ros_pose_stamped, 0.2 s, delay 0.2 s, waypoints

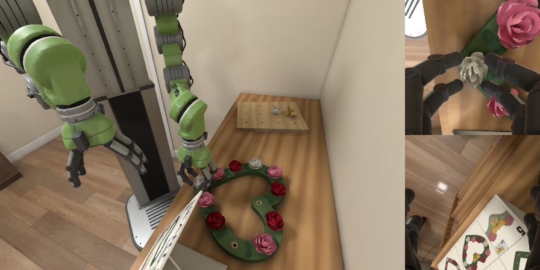R 387 -107 206, 0 1 -100, 31 95 1, 126, tips 18 -74 147, 18 74 147, -18 74 147, -18 -74 147. L 399 104 49, 0 0 -100, 78 62 0, 23, tips 18 20 145, 18 -19 145, -18 -19 145, -18 19 145. Base. Camera 773 -41 512, -73 34 -58, 48 87 -8
right_pose: {position: {x: 0.3874, y: -0.1070, z: 0.2062}, orientation: {x: 0.157, y: 0.988, z: 0.003, w: 0.002}}
right_gripper: {position: 0.1261}
right_thumb: {thumb_x: 0.0184, thumb_y: -0.0738, thumb_z: 0.1467}
right_index: {index_x: 0.0184, index_y: 0.0737, index_z: 0.1467}
right_middle: {middle_x: -0.0184, middle_y: 0.0737, middle_z: 0.1467}
right_ring: {ring_x: -0.0184, ring_y: -0.0737, ring_z: 0.1467}
left_pose: {position: {x: 0.3994, y: 0.1038, z: 0.0488}, orientation: {x: -0.434, y: -0.901, z: 0.001, w: 0.002}}
left_gripper: {position: 0.0232}
left_thumb: {thumb_x: 0.0183, thumb_y: 0.0202, thumb_z: 0.1447}
left_index: {index_x: 0.0184, index_y: -0.0190, index_z: 0.1451}
left_middle: {middle_x: -0.0184, middle_y: -0.0188, middle_z: 0.1451}
left_ring: {ring_x: -0.0184, ring_y: 0.0186, ring_z: 0.1447}
base: {forward: 0.0000, left: 0.0000, turn_left: 0.000}

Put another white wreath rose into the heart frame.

right_pose: {position: {x: 0.3876, y: -0.1071, z: 0.2057}, orientation: {x: 0.157, y: 0.988, z: 0.001, w: 0.000}}
left_pose: {position: {x: 0.3998, y: 0.1039, z: 0.0488}, orientation: {x: -0.434, y: -0.901, z: 0.000, w: 0.000}}
left_gripper: {position: 0.0233}
left_thumb: {thumb_x: 0.0183, thumb_y: 0.0212, thumb_z: 0.1447}
left_middle: {middle_x: -0.0184, middle_y: -0.0189, middle_z: 0.1451}
left_ring: {ring_x: -0.0184, ring_y: 0.0191, ring_z: 0.1452}
base: {forward: -0.0004, left: -0.0003, turn_left: 0.000}
